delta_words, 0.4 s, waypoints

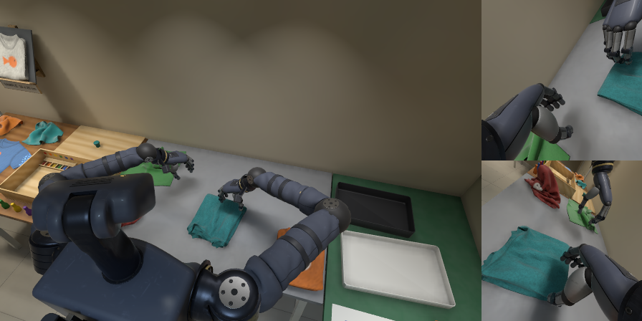R -54 939 656, -1 100 -8, -85 3 53, 73, tips 15 3 125, 21 91 125, 4 91 125, -13 90 122, -28 91 109. L -260 903 793, 6 100 3, -76 6 -65, 46, tips 15 -17 124, 21 -77 125, 3 -78 125, -13 -78 121, -27 -80 109. Base. Camera 1020, -1 72 69, 100 2 0

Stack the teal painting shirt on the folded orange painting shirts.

R right 12 up 1 away 9 tipnear 1 cw 19 close 12t500506500i500492500m500493500r500495500l500496500 L right 25 down 14 near 11 tipnear 3 ccw 2 open 1t500500500i500500500m500500500r500500500l500500500 B500500500
